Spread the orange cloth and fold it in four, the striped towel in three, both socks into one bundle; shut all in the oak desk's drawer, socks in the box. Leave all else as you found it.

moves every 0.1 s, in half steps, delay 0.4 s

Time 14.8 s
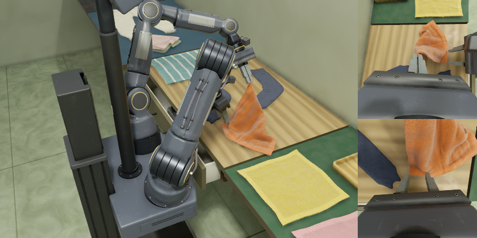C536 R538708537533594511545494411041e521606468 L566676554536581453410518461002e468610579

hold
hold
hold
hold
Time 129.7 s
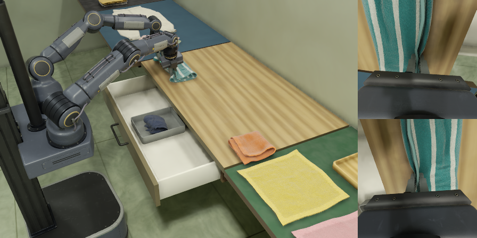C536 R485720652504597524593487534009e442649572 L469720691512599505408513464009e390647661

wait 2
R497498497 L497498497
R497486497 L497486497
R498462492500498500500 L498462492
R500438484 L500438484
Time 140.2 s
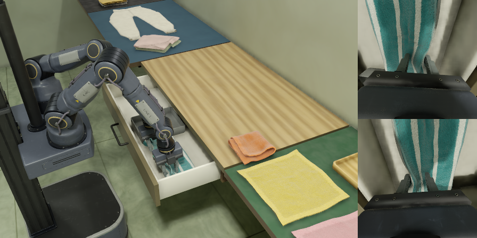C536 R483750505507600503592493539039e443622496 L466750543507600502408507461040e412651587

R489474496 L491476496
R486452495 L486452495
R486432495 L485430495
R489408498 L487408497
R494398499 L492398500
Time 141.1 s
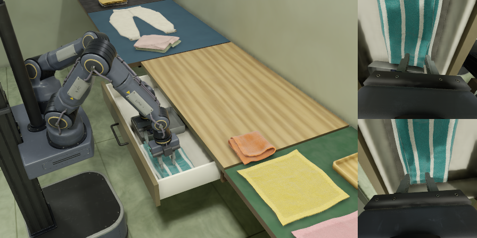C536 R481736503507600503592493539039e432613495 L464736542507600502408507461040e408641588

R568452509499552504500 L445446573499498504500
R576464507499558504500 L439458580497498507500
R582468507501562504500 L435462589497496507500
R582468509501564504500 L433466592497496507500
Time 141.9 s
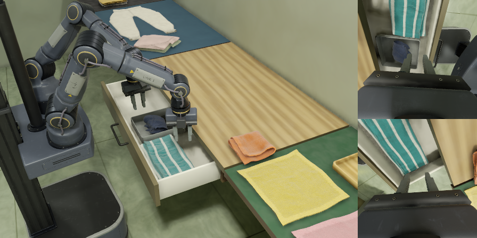C536 R500707505503600500600497491039e429610499 L449705562503600500409503459028e392617609

R604510531503556477500 L422492615
R606512530502556473500 L423494617500496502500
R604512533503556470500 L424494615500496502500
R600512532504554472500 L422494615500494502500
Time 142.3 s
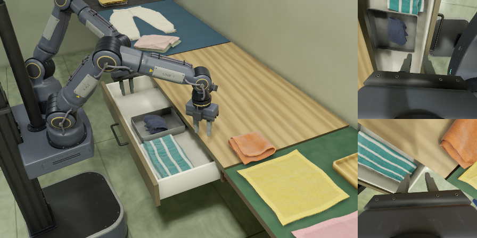C536 R519702508505600500585496448042e441618505 L434701583501600500410501456028e376608624

R582510526503542477500 L422494615500494500500
R562508518500532482500 L423494617500496500500
R533502509500518490500 L426494612500496502500
R513500503 L426494612502496501500
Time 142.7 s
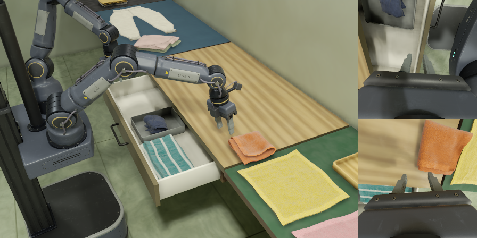C536 R541705515522598497555485418054e452629514 L419699607500600500412500453028e355602635

R502498500501502498500 L424494615502496500500
L424494615500494500500
L429494607
L435494600502496501500
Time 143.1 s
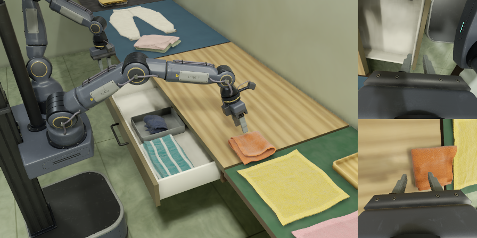C536 R555707519532594491531481407054e459639520 L402698632500600499413500450028e334600637

L452494575
L468496549502498500500
L483498525
hold
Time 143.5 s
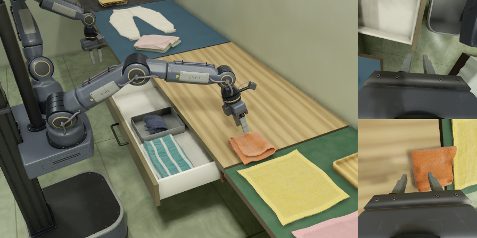C536 R555707519532594491530481406054e459639520 L387697655501600499415500447028e322600633

hold
hold
hold
hold
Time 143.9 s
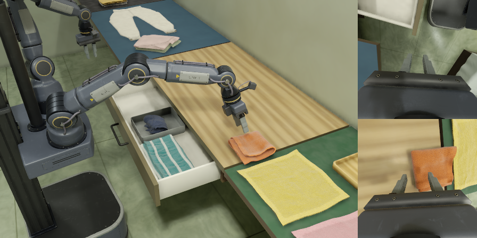C536 R555707519532594491530481406054e459639520 L379696667501600500416500446028e320599631

L500500498
hold
hold
hold
R503508497
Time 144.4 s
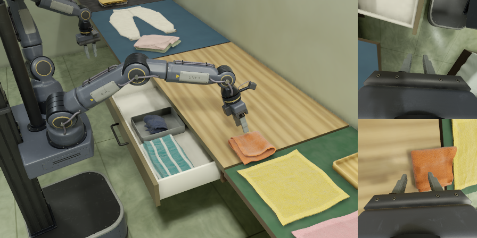C536 R555707519532594491530481406054e459639520 L379696667500600500416500446028e320599632

R509520496
R516536496500502500500
R518542496
R515540494
R513530495
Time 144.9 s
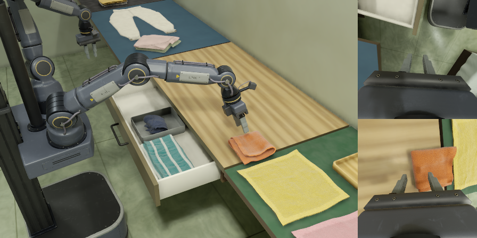C536 R556708519532594491530481406054e459640520 L379696667501600500416500446028e320599632

R507520496
R502512500
R500504498
hold
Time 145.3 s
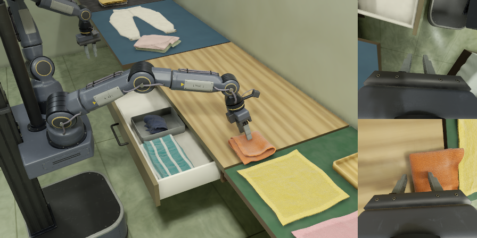C536 R559716518532594491529481406054e463649520 L380696667500600500416500446028e320599632

hold
R500502498500500500460
R500502498500500500460
R500502498500500500460
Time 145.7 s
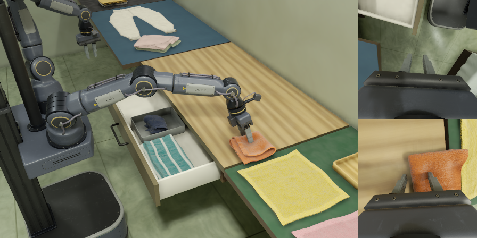C536 R561719518532594491529481406054e464652520 L379696667501600500416500446028e320599632

hold
hold
R498502500500500500460
R496504501500500500490
R497506503500500500492
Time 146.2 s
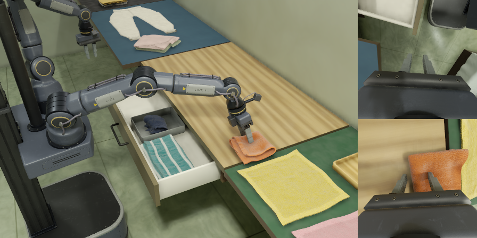C536 R561719518532594491529481406054e464652520 L379696667501600500416500446028e320599632

R497504503500500500492
R497504503502500501492
R496504501502500501495
R496504499500500502491
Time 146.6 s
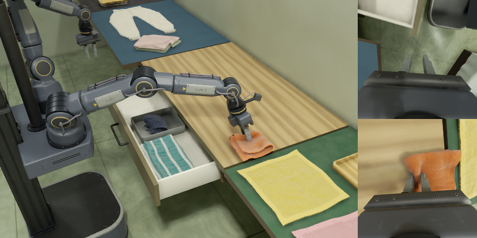C536 R561719517533594490529480406016e464652520 L379696667501600500416500446028e321599632

R496506501500500502494
R496506501502500501494
R496504501502500500495
R496506501500500500495
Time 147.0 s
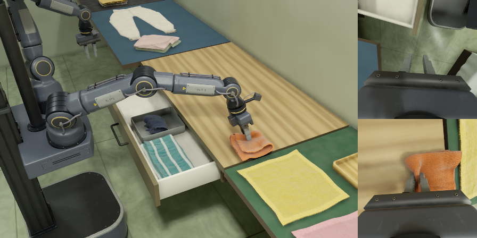C536 R561719518533594490529480406011e464652521 L379697667500600500416500446028e321599632

R496506501500500502495
hold
hold
hold
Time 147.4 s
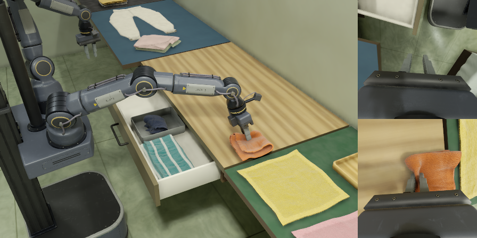C536 R561719518533594490529480406010e464652521 L379696667501600500416500446028e321599632

hold
R496494501
R494480501
R491460506502496500500
R483440514502490500500
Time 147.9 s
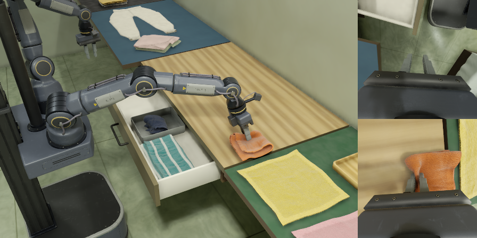C536 R561719518533594490529480406010e464652521 L379696667501600500416500446028e321599632

R468428530504476499500
R453426544504462501500
R439424556504452501500
R432430561504448501500
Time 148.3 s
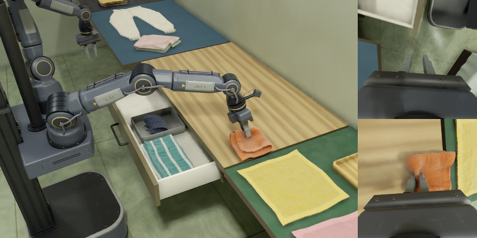C536 R560713519533594491531481407010e463650520 L380696667500600500416500446028e320599632

R425440565505446503500
R421456564501448504500
R412472564495452505500
R406486563491454506500
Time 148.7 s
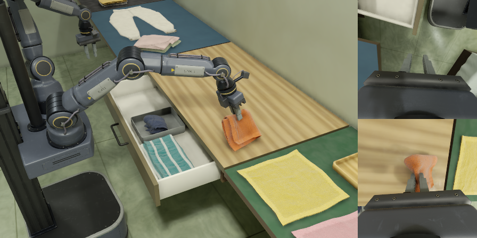C536 R550698529534594503555483419010e455632518 L379696667500600500416500446028e320599632

R402494562487454507500
R400496565487456507500
R402498562487458505500
R402498562487456505500e463472509
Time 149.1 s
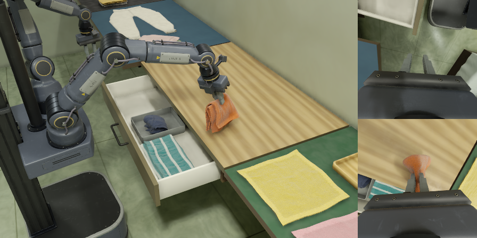C536 R533690542528595514581484444010e443618515 L379696667500600500416500446028e320599632

R400498565487454507500e466476512
R402496562489456507500
R400498563489454507500
R400496563487456507500
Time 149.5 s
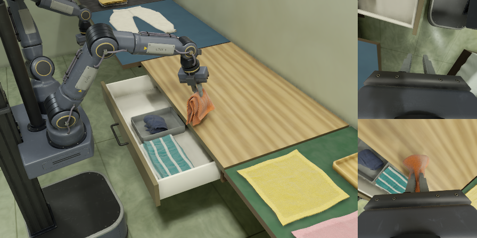C536 R512690556520597512595483474010e434610515 L379696667500600500416500446028e321599632

R402498564487456505500
R403500566489456505500
R412506570491464504500
R426516577493474504500
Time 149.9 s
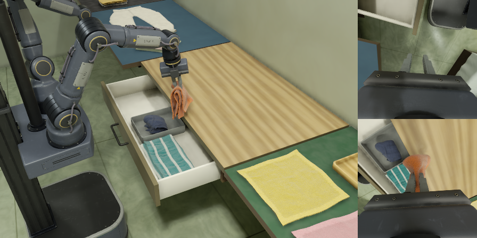C536 R491689569513599509599487507010e427606517 L379696667500600500416500446028e321599632

R440528586495484503500
R450536594499492502500
R455540597
R458540598
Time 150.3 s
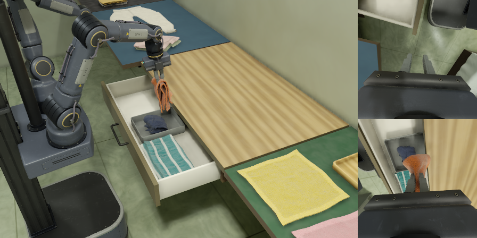C536 R472690584508600504594491534010e424604521 L379696667501600500416500446028e321599632

R459540598
R458542598
R458542598
R458542598
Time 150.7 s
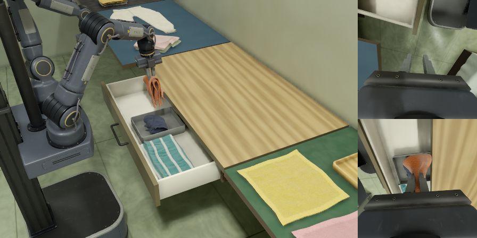C536 R461698605506600502592494539010e427608536 L379697667501600500416500446028e321599632

R462544589
R466552580
R476562555
R483572533
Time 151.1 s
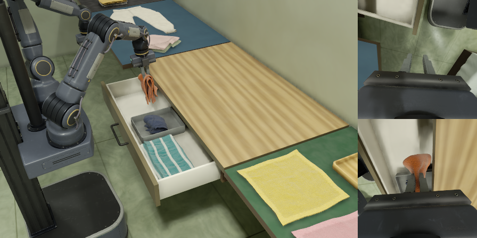C536 R452707626506600502592494538010e427616554 L379697667501600500416500446028e321599632

R486578510
R480578494
R469574483
R460564481
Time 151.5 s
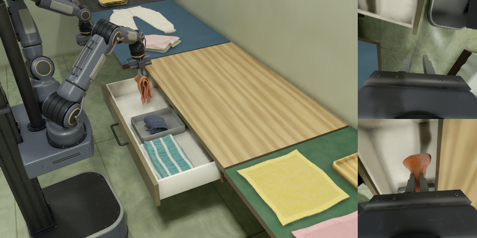C536 R446720641506600502592493538010e426626570 L379697667501600500416500446028e320599632

R456556480
R456548478
R456544478
R458536479
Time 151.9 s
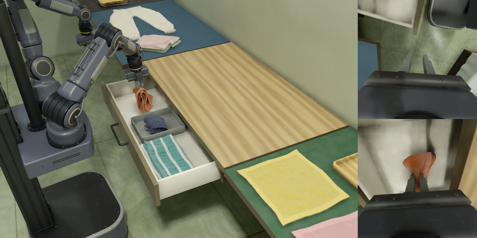C536 R440736640506600502592493538010e426632575 L379697667501600500416500446028e320599632

R470526485
R479516489500498500530
R488508495
hold
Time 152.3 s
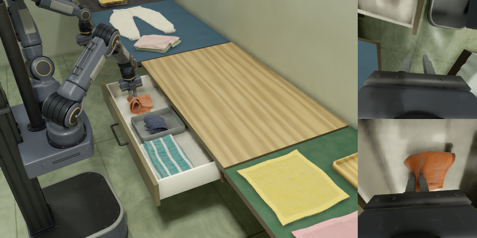C536 R431747636506600503592493538010e422633579 L379697667501600500416500446028e321599632

hold
hold
hold
hold
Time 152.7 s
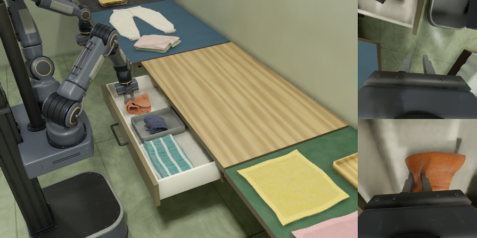C536 R427750635507600503592493539027e420634580 L379697667501600500416500446028e321599632

hold
hold
hold
R501498496
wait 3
R495490497
R490478494
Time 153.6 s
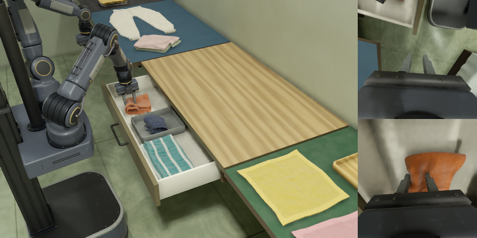C536 R427750634506600503592493539040e420634580 L379697667501600500416500446028e321599632

R488460493
R488448495
R491448496
R495462497
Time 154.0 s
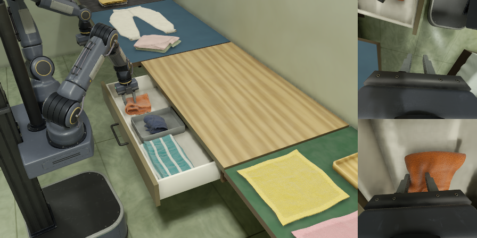C536 R427749634506600503592493539040e420633580 L379697667501600500416500446028e321599632

R497478497
hold
hold
hold
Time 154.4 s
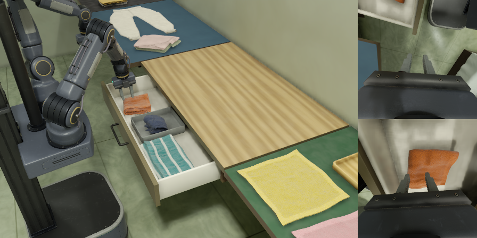C536 R425739633506600503592493539040e419627576 L379697667501600500416500446028e321599632

R500484498
R500464498
R500434498
R501412496
R505404488
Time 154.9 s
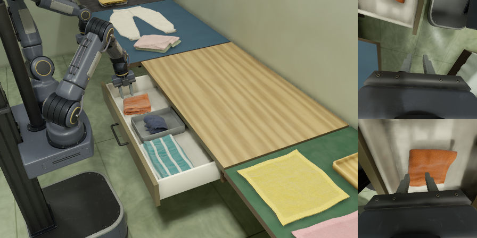C536 R425738633506600503592493539040e418625574 L379697667501600500416500446028e321599632

R511406477
R522418454 L501500496
R531434433 L504500489
R540442419 L509502469500502500500
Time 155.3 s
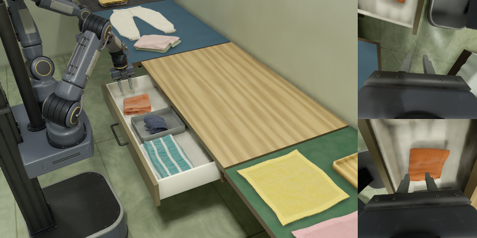C536 R425725633506600503592493539040e417619569 L379697667501600500416500446028e321599632

R543448412500500500505 L518506446500504500500
R545458405502502501500 L528512419500506500500
R545470405505504503500 L534514400500506500500
R545480403509506504500 L537516388500506500500
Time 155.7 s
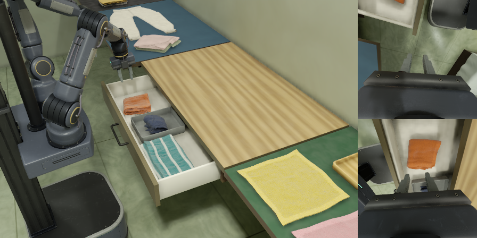C536 R429708624506600503592493539040e418610555 L380697667500600500416500446028e321599632

R545486403512508505500 L539516388500508500500
R545488403512508507500 L539518388500508500500
R546490401512508507500 L541518386500508500500
R545490403512508505500 L539518388498508500500
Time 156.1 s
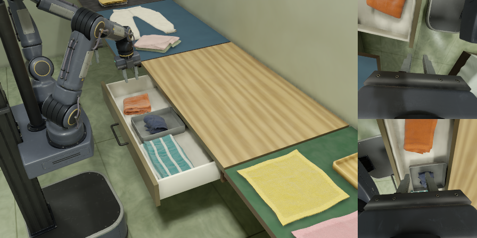C536 R439699605505600505592493538042e419603535 L385699651500600500414500449028e321599632

R545490403512508505500 L537518388498506499500
R545490405512508505500 L538522392498506500500
R545490403512508505500 L537528395
R544488401512508505500 L539534396497504503500
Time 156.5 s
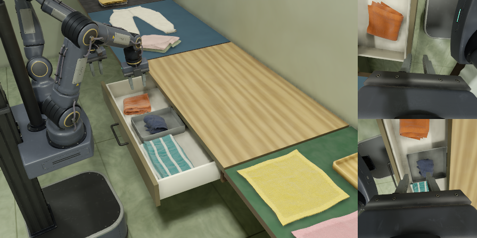C536 R449696584501599514595494532045e417601515 L394703627500600501411500454028e330600635

R543488404512508505500 L537536403497504503500
R545488403512508505500 L537538403497502503500
R543490405512506507500 L535540403497502503500
R538490417510506506500 L534538410497502503500
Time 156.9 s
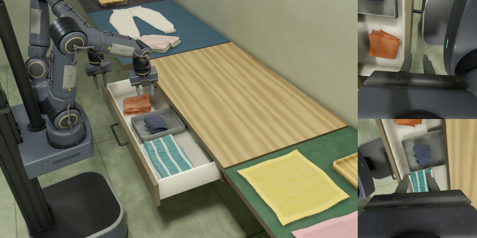C536 R459694564498597523597496526045e411600502 L402708604499600500409499458028e350601635

R529494433507506504500 L532534418497502503500
R519494459504504501500 L523524439499502502500
R509496479 L513516460
R501498494500500500500 L506506480
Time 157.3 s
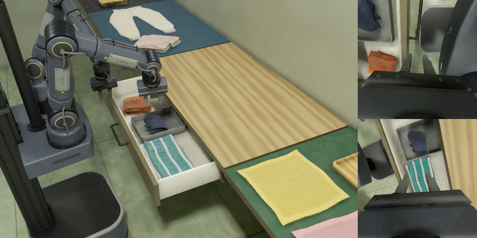C536 R469692543495594533598499520045e408600497 L410717583496600498409496460028e373606627

hold
hold
hold
hold
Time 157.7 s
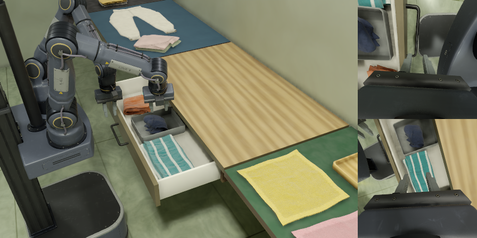C536 R474691533494593537599500517045e409601496 L416723569494600498408493461028e384612617

hold
R497498503 L497498503
hold
R497498503
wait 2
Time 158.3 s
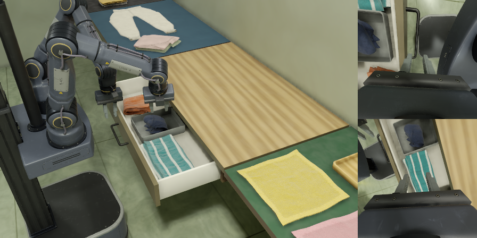C536 R474691533494593537599500517045e409601496 L416723568494600497408493461028e385612617

L499512502
L501528504
L499552504
L497570503
L494576501
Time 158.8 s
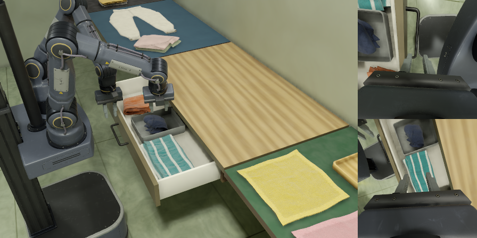C536 R474691533494593537599500517045e409601496 L416723568494600497408493461028e385612617

L496568499
L496556499
L496540499
L496526499
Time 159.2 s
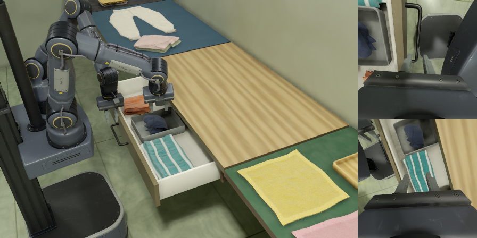C536 R474691533494593537599500517045e409601496 L416733569494600497408493461028e391616614

L496516501
L498508500
hold
hold
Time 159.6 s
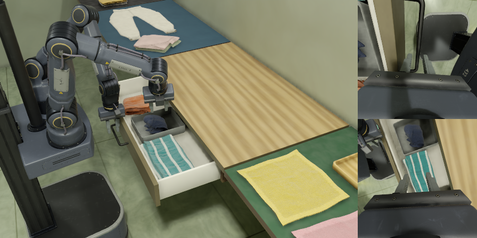C536 R474691533494593537599500517045e409601496 L416746569494600497408493461028e397623609

hold
L503498503500500500472
L510500506
L521500509501500498500
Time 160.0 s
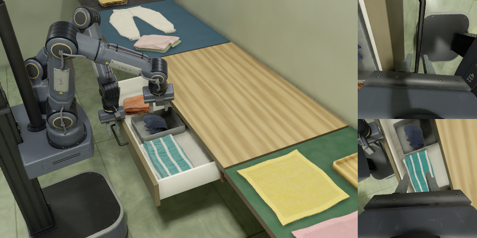C536 R474691533494593537599500517045e409601496 L415748569494600497408493461028e398624608

L532498515503500493500
R498498500 L555498526503500487500
L576498533508500480500
L587498537511500475500
L594498539512500471500e499500480
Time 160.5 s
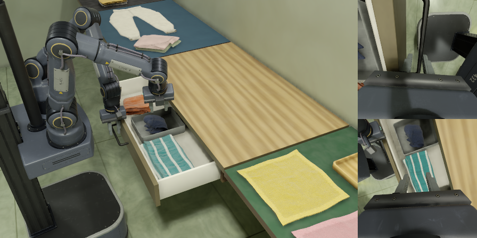C536 R474691533494593537599500517045e409601496 L417748569494600498408494461020e399624608

L596498541511500469500e499502471
L596498541513500466500e497500453
L596498541514500464500
L596498541516500461500
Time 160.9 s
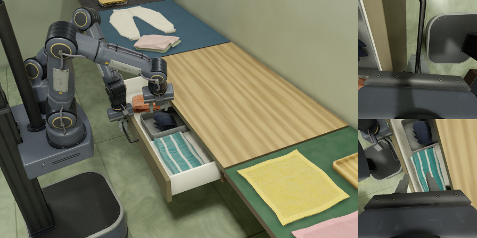C536 R474691533494593537599500517045e409601496 L429748575504600503408505461009e399624607

L594498539516500463500
L591498538514500464500
L584496536513500466500
L575496530512500471500
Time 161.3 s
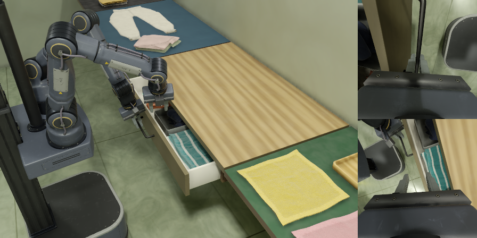C536 R474691533494593537599500517045e409601496 L447748583525596511412527462010e399625600

L559496525509500477500
L550496519508500482500
L541496517507500486500
L536496514505500488500
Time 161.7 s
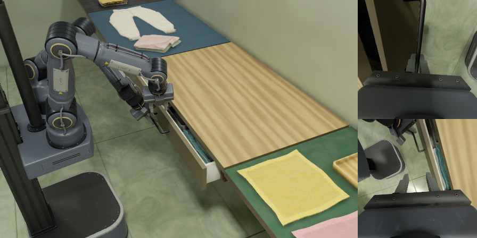C536 R474691533494593536599500517045e409601497 L465748590547586519421551466010e398629581

L531496511504500491500
L527496508504500493500
L525496509503500493500
L524496507
